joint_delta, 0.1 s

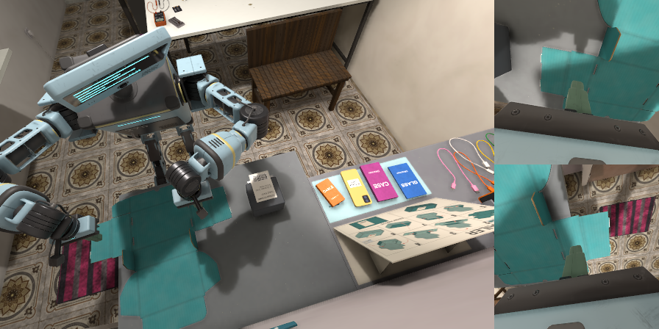R joints 139 36 -95 89 -75 93 -129, 560 -190 110, 0 4 -100, 3 -100 -4, 0. L joints 132 32 -84 91 -81 99 -118, 549 150 110, 1 -3 -100, 2 -100 3, 0. Torso joints 321. Base. Camera 857 265 862, -48 10 -87, 28 96 -4

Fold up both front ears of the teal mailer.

R497528499555497495526501 L494524501554503498530500 B500500500
